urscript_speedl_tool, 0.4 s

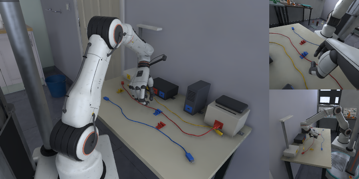R 90 500 767, 29 94 -17, -49 -1 -87, 12, tips 24 43 154, 25 90 156, 9 62 105, -14 57 94, -31 55 84. Base. Camera 530, 1 48 88, 100 -2 0

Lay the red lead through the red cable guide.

speedl(in_tool([0.012, 0.002, 0.011, -0.03, 0.00, 0.08]), a=5)
rq_move(236)
set_thumb([0.001, 0.005, -0.001])
set_index([0.002, -0.006, -0.001])
set_middle([0.000, 0.000, 0.000])
set_ring([0.000, 0.000, 0.000])
set_little([0.000, 0.000, 0.000])
set_base([0.000, 0.000, 0.000])
